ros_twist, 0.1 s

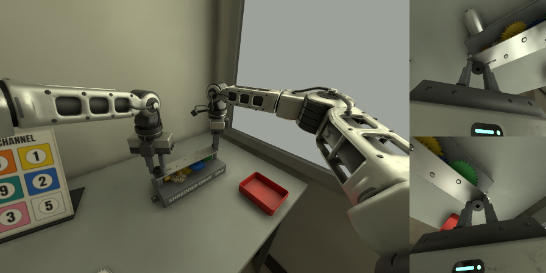R 537 -292 120, 0 0 -100, 90 -44 0, 26. L 487 -52 120, 0 0 -100, -47 -88 0, 26. Base. Camera 122 -40 413, 79 -39 -47, -44 -90 0

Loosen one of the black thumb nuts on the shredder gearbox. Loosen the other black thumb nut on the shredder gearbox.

right_twist: {linear: {x: 0.005, y: 0.008, z: 0.000}, angular: {x: 0.00, y: 0.00, z: 2.22}}
right_gripper: {position: 0.000}
left_twist: {linear: {x: 0.003, y: 0.007, z: 0.001}, angular: {x: -0.02, y: -0.02, z: 2.20}}
left_gripper: {position: 0.000}
cmd_vel: {linear: {x: 0.000, y: 0.000}, angular: {z: 0.00}}
